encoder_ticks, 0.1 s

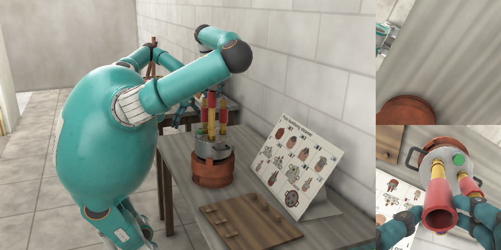R joints 128 56 -71 117 110 -87 -27, 380 -33 412, 18 11 -98, -49 87 0, 31, tips 0 -24 145, 12 24 146, -12 24 146. L joints 97 84 -85 133 -91 76 101, 363 245 191, 0 2 -100, 87 50 1, 126, tips 0 95 132, 12 -93 134, -12 -93 134. Torso joints 444. Base. Camera -86 -1190 769, 28 89 -37, 95 -31 -2
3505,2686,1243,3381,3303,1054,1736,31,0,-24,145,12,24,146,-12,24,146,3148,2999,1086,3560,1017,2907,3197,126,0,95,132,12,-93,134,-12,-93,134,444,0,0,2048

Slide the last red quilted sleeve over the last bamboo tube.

3486,2690,1236,3416,3269,1079,1758,16,0,-16,143,12,18,145,-12,17,144,3148,2998,1086,3560,1017,2907,3197,126,0,95,131,12,-94,134,-12,-94,134,444,0,0,2048
